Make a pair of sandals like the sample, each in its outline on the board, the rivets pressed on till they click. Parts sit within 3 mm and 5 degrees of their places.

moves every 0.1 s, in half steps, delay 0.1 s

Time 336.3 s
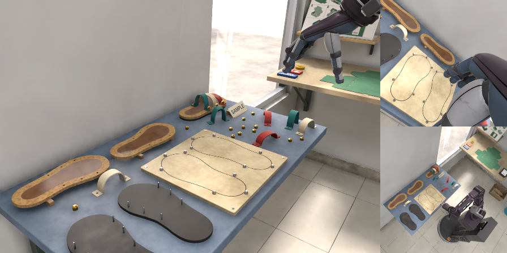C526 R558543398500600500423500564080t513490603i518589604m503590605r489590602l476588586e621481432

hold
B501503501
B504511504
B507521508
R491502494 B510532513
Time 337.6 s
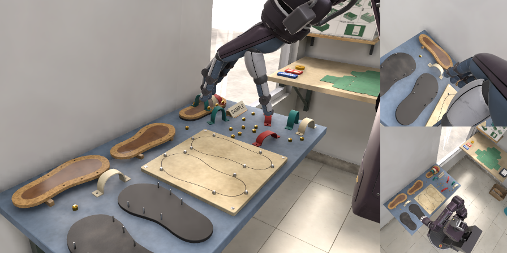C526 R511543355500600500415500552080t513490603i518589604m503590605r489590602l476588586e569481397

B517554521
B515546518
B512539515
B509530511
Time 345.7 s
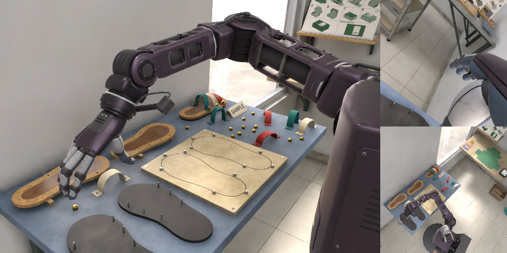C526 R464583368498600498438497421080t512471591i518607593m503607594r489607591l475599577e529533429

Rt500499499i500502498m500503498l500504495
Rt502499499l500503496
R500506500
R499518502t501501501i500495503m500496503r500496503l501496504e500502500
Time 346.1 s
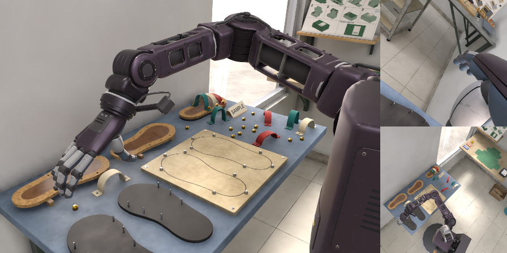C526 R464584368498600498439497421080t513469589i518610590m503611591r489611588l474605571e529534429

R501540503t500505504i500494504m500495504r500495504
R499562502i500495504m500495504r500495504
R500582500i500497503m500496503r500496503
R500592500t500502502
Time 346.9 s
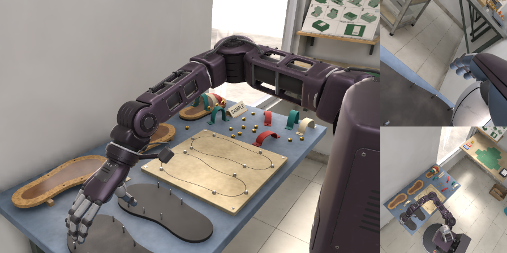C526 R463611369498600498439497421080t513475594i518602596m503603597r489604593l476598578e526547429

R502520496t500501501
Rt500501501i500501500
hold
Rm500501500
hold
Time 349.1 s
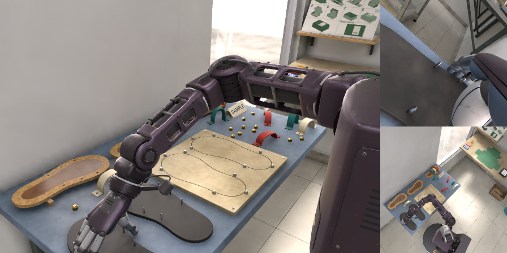C526 R463626369499600498438497422080t513480598i518595601m503599601r490599597l476592583e524556427

Rt500504502m500493503r500495503l500495503
Rt500504502i500495502m500493503r500495503l500495503
Rt500504502i500500499m500493503r500497502l500497502
Rt500499500i500501499m500492503r500500499
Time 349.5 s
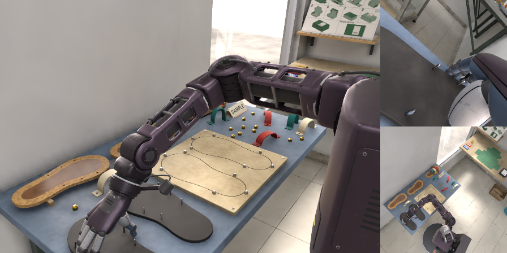C526 R463626369498600498438497422080t513482599i517591603m503597603r490594600l476586587e524556427

Rr500501499
Ri500502499m500491502l500497502
hold
Rt500503501m500496501l500501499
Rt500511503i500496501m500494501r500499500l500504498
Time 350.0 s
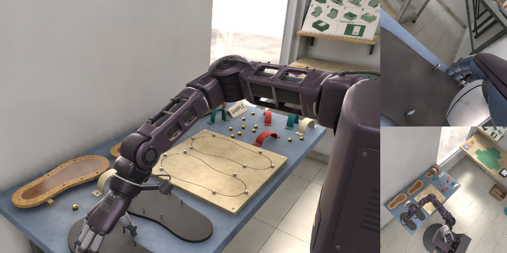C526 R463626369498600497438497422080t513482599i518594601m503596603r489595599l476583588e524556427

Rt500518505i500492503m500492502r500498501
Rt500521505i500490503m500490502r500497501
hold
Rt500519504m500491502r500496501
hold
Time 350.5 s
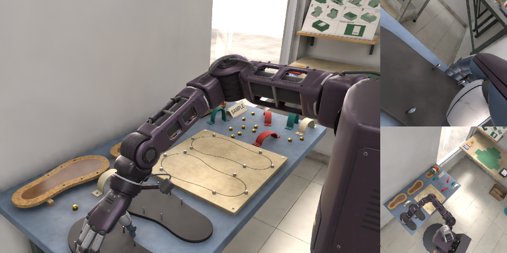C526 R463625369499600498438498422080t513487602i518590602m503594603r489594600l476587586e524555427

Rm501491502
Rt500518503i499492503r500498501l500499500
R501504498
R501494498
R505480504t500517503i500491502m500491502r500497501l500500501
R512466516
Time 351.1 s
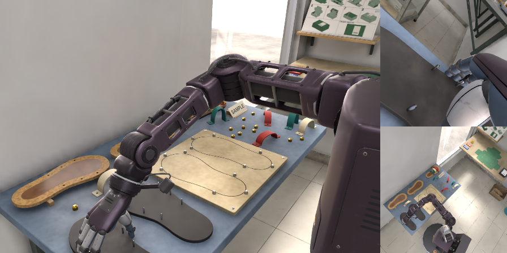C526 R464625369499600498438498422080t513491603i517590603m503592604r489593600l476586586e525555428

R525458533
R541464555
R553470573
R563476591503500499500t499518504i500489504m500490501r500498501l501497501
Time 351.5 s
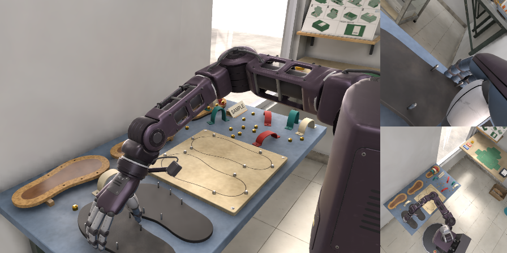C526 R470617378499600498438498422080t513492603i517588604m503590605r489591601l476585587e536551437

R569480598
R572486604
R574488605503500499500r500493502
R575490607
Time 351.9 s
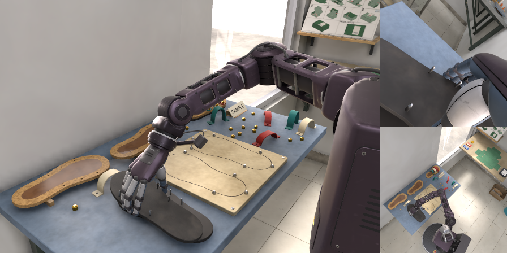C526 R484614399499600499438499422080t513492604i518586605m503588605r489590602l477582588e558552446

R572492604503500497500t500520503i500489502m500489500l500498501
R571494601e587490512
R566496594e576488507
R556498581e561496501
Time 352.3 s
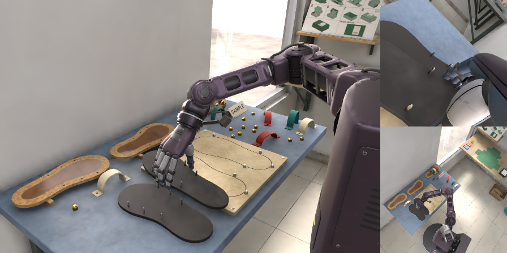C526 R499612421499600501438500422079t513492604i518584606m503586605r489587603l477581589e577551449

R544500563
R531500544
R517500525
R507500510
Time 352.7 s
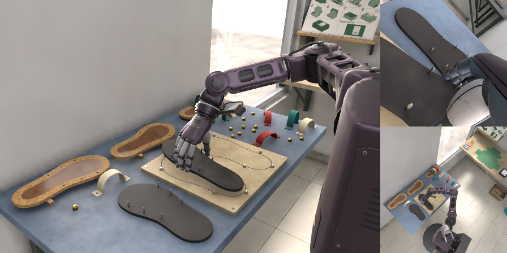C526 R507613433500600501438500422078t513493604i518583606m503585605r489586603l477580589e584552449

R502498501503500499500t500521503l500499501
hold
R499498497
hold
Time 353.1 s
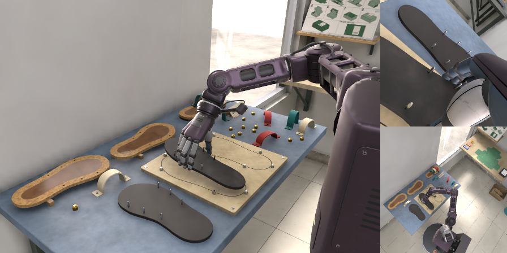C526 R508613434500600502438501422077t514494605i518584606m503585605r489586603l477580590e584552449

R499504497496498498500
R500512500493498495500
R499516502492498492500t499519503m501491501
R499516502491496492500
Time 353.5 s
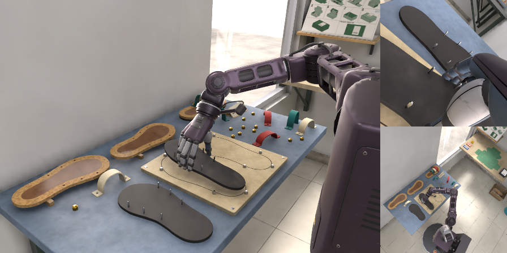C526 R508614434502600499438500421077t514495605i518584606m503585605r489586603l477580590e582553449

R498518499
R498520499
R501516498501500498500
R501512498t499516502i499492501m500492500
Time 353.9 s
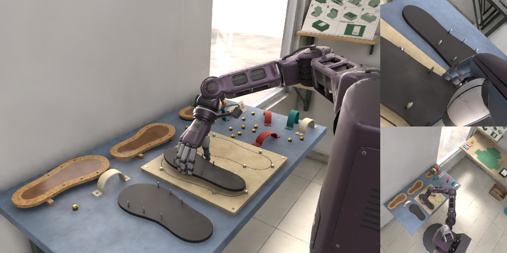C526 R508618435505600495440499420077t513495605i518584606m503585606r489586603l477580590e579554449

Rt499506502i500497501m500497500r500499500
Rt500499500i500501500m500501500r500501500l500501500
R501498498t500498499i500503499m500503500r500503500l500502499
Rt500496499i500504499m500505499r500505499l500504498
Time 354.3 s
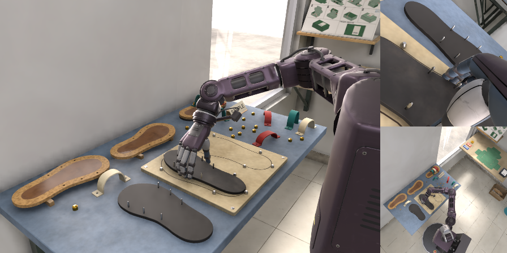C526 R508620435506600495440500420079t513493604i518584606m503586606r489587603l477580590e578555449

Rt500489494i500515492m500514493r500514493l499518488
Rt500485492i500514492m500512493r500512493l499517489
Rm500510494r500509494
Rt498494496i500505495r500504497
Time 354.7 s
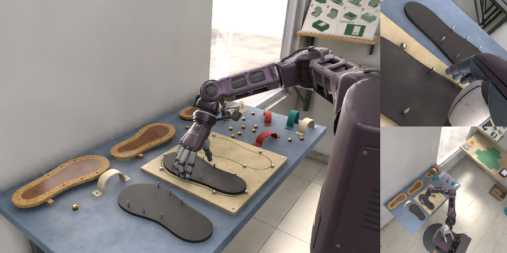C526 R508620435506600495440500420080t513483600i518597601m503598600r489599597l477592583e578555449

Rt499498498l500504497
Rl500503497
Rl499503497
hold
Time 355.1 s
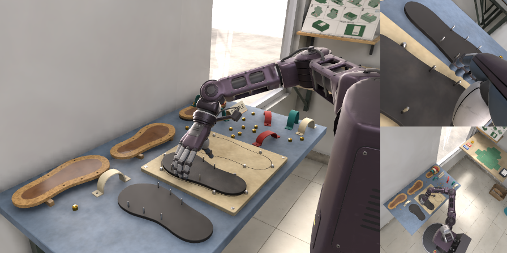C526 R508620435506600495440500420080t512477596i518602596m503602598r489603594l476598578e578555449

Rl500501499
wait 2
R499486497
R499468497
R501444498
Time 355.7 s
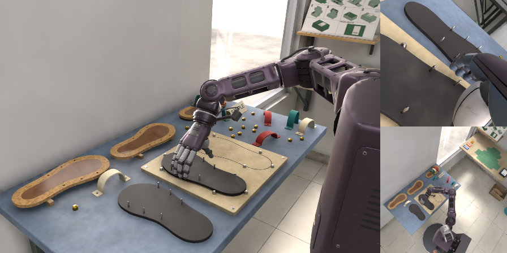C526 R508618435506600495440500420080t512477595i518602596m503602598r489603594l476599576e579554449

R502424496
R501406498
R499400497e510466498
R499408497e510466498
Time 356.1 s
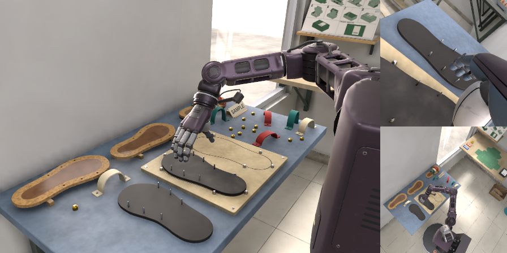C526 R508602435506600495440500420080t512477595i518602596m503602598r489603594l476599576e582549449

R499422497
R499444497
R499462497
R499480497
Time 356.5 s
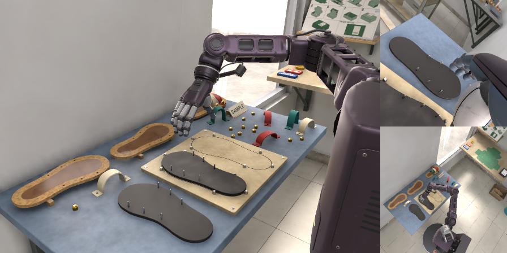C526 R508588435506600495440500420080t512477595i518602596m503602598r489603594l476599576e582545448

hold
hold
R501500498
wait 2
R499502497
R499510497e500510500
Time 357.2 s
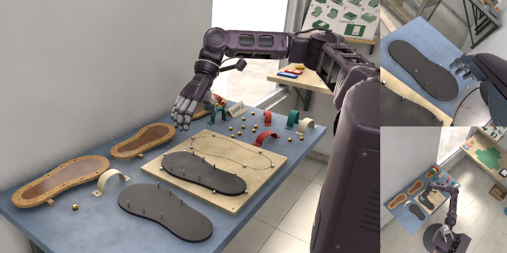C526 R508586435506600495440500420080t512477595i518602596m503602598r489603594l476599576e582545448

R501526498e500524500
R501542498e503540499
R501550498e502550501
R499548497e501544498
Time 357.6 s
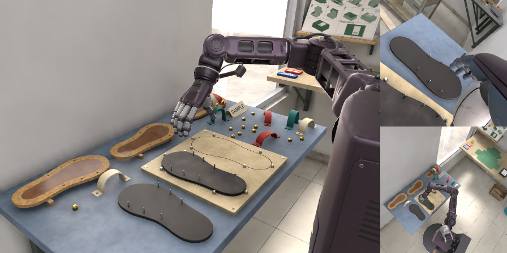C526 R508593435506600495440500420080t512477595i518602596m503602598r489603594l476599576e582552448

R499542497e500540500
R499530497e503542499
R501516498
hold
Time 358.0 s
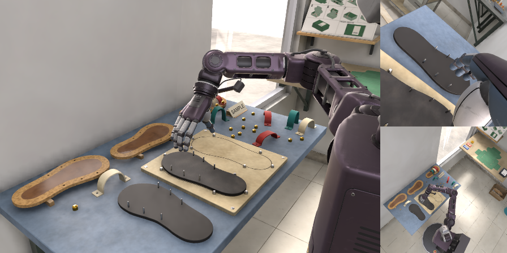C526 R508601435506600495440500420080t512477595i518602596m503602598r489603594l476599576e582559448

hold
hold
hold
R483500495
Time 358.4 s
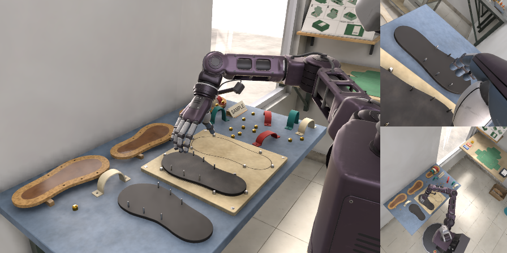C526 R508601435506600495440500420080t512477595i518602596m503602598r489603594l476599576e582559448

R460500491500504500500t501502502i500497503m500496503r500495503l500496504
R430504485499516502500t501505504
R410508482499530502500i500496503
R400508480499544502500t500504501i500498500m500498500
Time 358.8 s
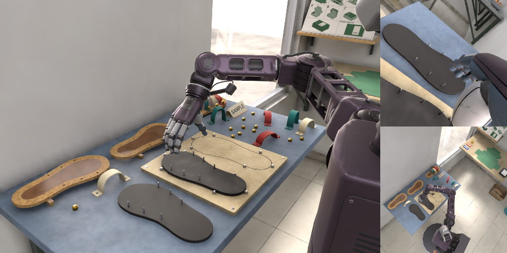C526 R498602433505600494434499425080t513480598i518599598m503599600r489599597l476596580e572558448

R397508481498556504500t500500499i500498501m500499500e442486492
R398508479499560506500t500501500i500497501m500499500e446480489
R398508479499562506500t500507503i500494503m500497501
R398510479500562504500t500515505i500491504m500495502
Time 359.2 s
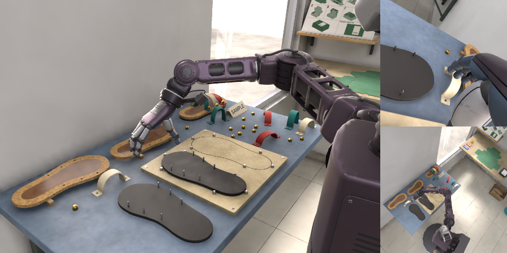C526 R476604430501600492410497456080t513482599i517596600m503597600r489598597l476595580e560555446

R398510479500560504500t500497499i500502499m500501500
R396508478500560504500t500493498
R398508479502562505500t500491497e410458447
R398510479502562505500
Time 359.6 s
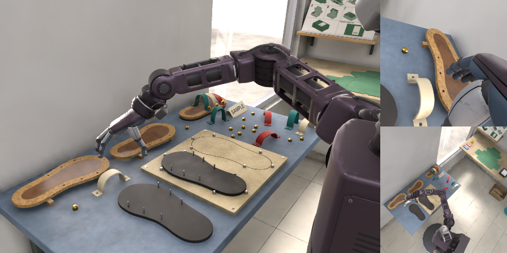C526 R455606426496600492400496497080t512483600i518596600m503597601r489598597l476595580e542549438

R398508479502560505500i500501500e402490431
R396510478504560506500e400514424
R395512480504556506500
R403510482502542505500
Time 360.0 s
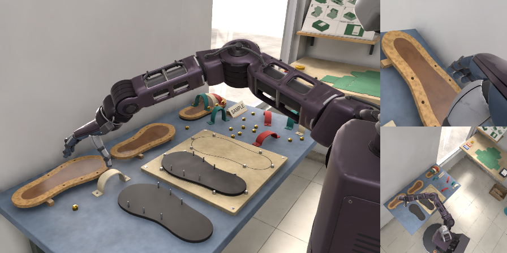C526 R433609422491600496408493538080t513481599i518597599m503597601r489598597l476595580e521550422

R414508482503526503500e424562414
R440506487
R462508492502504501500
R482502496
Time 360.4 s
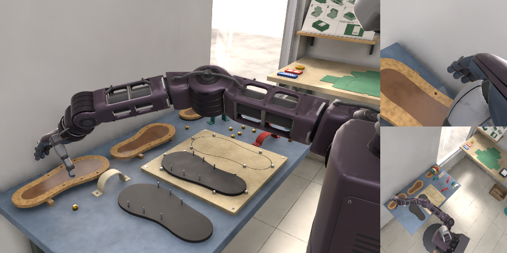C526 R418611419489599499415491552080t513481599i518597600m503597601r489598597l476595580e509560407

hold
hold
hold
hold
R502510496
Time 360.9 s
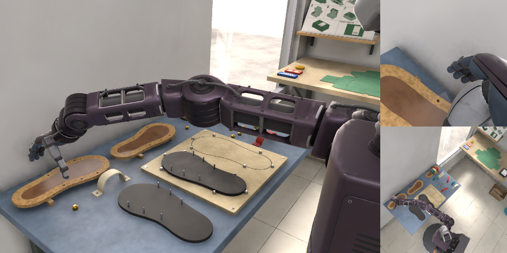C526 R416611419489599499415491552080t513481599i518597600m503597601r489598597l476595580e508561406

R504522495
R504534495
R504540495
R503538497
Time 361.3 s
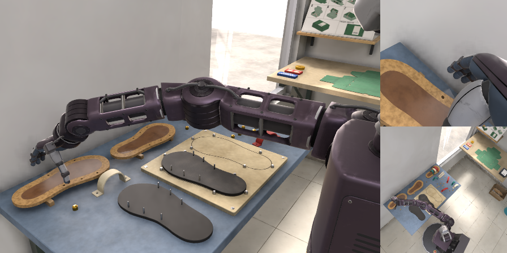C526 R417615419489599499415491552080t513481599i518597600m503597601r489598597l476595580e509563407

R502532496
R501522498
R502514496
R502506496
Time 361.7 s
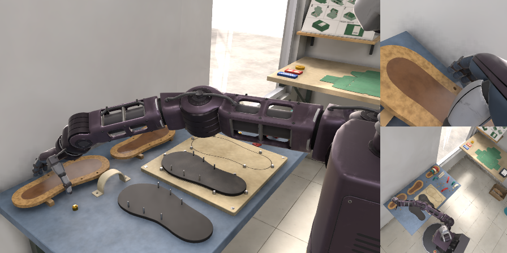C526 R417623419489599499415491552080t513481599i518597600m503597601r489598597l476595580e508568406

hold
hold
R501498498t500505503i500495503m500495503r500496503l500496503
hold
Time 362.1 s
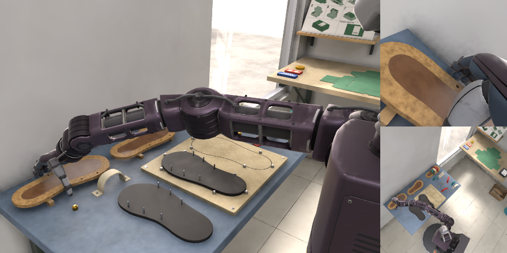C526 R417623419489599499415491552080t512482600i518596600m503596601r489597598l476594581e508568406

Rt500505503i500494504m500495503r500495503l500496503
Rt500508503i500494503m500495502r500494503l500496503
Ri500494503m500495502r500494502l501495504
Rt500506502i500499500m500495501r500495501l501495503
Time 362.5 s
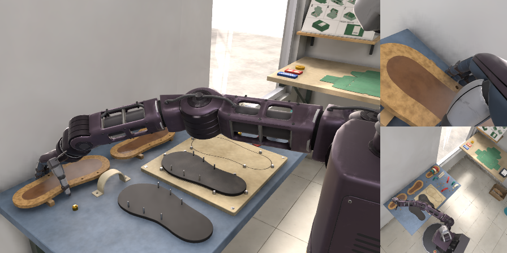C526 R417623419489599499415491552080t512490603i518590604m503590605r489590602l476589585e508568406

Rt500499500m500495501r500495500
Rt500501500i500499500m500499500r500499500l500497502
Rt500508502i500496502m500499500r500499500
Rt500515504i500493503m500498501r500498501
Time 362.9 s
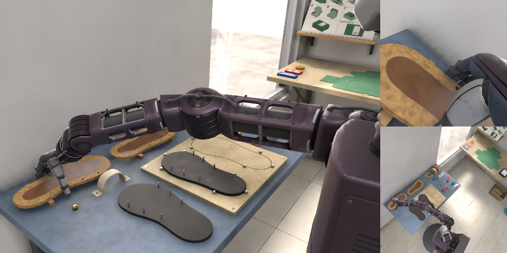C526 R417623419489599499415491552080t513487602i518590604m503588605r489589602l477585587e508568406

Rt500516504
Ri500492502m500496500
hold
hold
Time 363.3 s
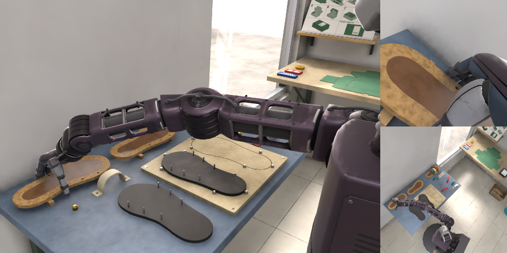C526 R417623419489599499415491552080t513492604i518589604m503588605r489589602l477584588e508568406

Rt499512502
hold
R501494498
R502482496
R510466498
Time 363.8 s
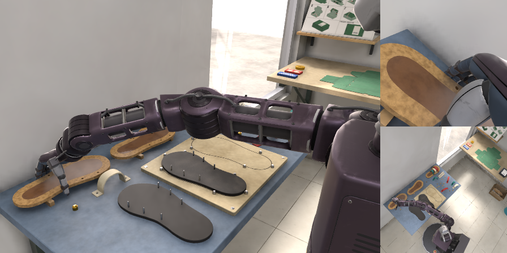C526 R417622419489599499415491552080t513492604i518589604m503588605r489589602l477584588e508567406

R524454500500498500500
R548452506500490500500e542440564
R575458509498478499500e567436586
R596468509498464499500e586446597
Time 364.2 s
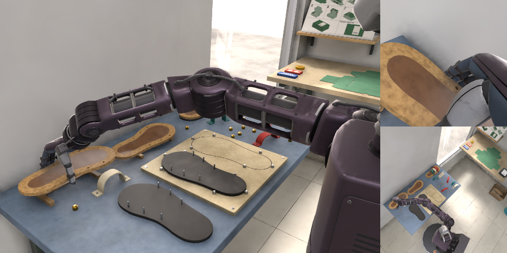C526 R425613420489599498412491546080t513492604i518589604m503588605r489589602l477584588e517556419

R603478508498452499500e597466593
R606484507500444500500t499511502m501496501r501497501e601484584
R604490506501442498500e604496572
R603492508501442498500
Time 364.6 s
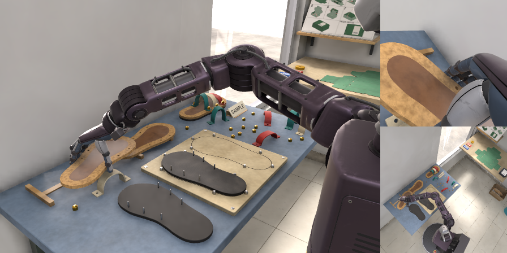C526 R447610422490599494401491512080t513492604i518589604m503588605r490589602l477584588e538551436

R605494509498442499500
R605498509498442499500
R603500508501442498500
R603500508501442498500
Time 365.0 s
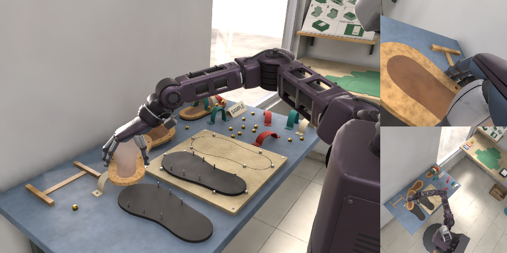C526 R466609424493599491403491476080t512492604i518589604m504588605r490589602l477584588e553555444

R603502508500442500500
R603504508498442499500
R603506508498442499500e560514507
R603508510500444500500e559510504
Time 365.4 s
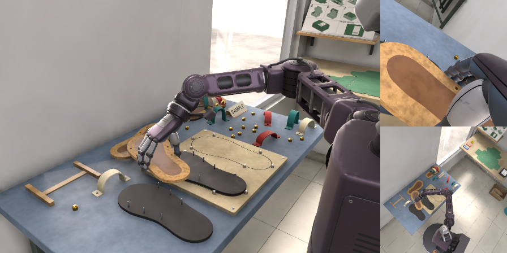C526 R490610426498599489424491436080t512492604i518589604m504588605r490589602l477584588e573562449

R605508509500450500500
R599512508499460497500
R586514507499474497500
R566514505501488498500
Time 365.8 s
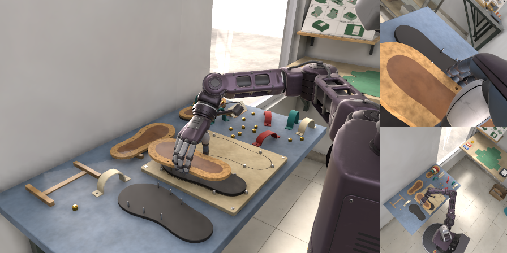C526 R510613428501599489445491417080t512492604i518589604m504588605r490589602l477584588e585565448

R545512502
R523510502500498500500
hold
hold
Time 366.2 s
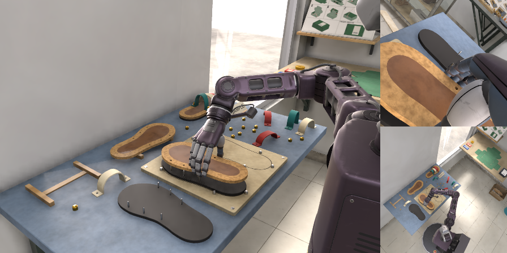C526 R516615429501599489447491416080t512492604i518589604m504588605r490589602l477584588e591566448

hold
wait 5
R500500500
Rt500511502r499497501
hold
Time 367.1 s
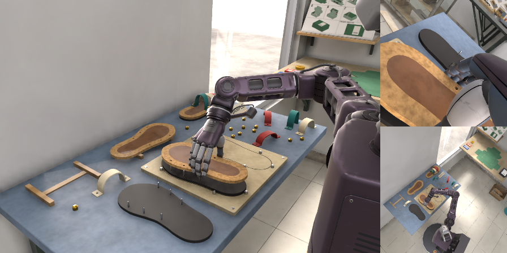C526 R516615429501599489447491416080t512492604i518589604m504588605r490589602l477584588e590566448

hold
R500498496501500503500
R499500493501502507500
R499502493501502507500m500496500r501498500
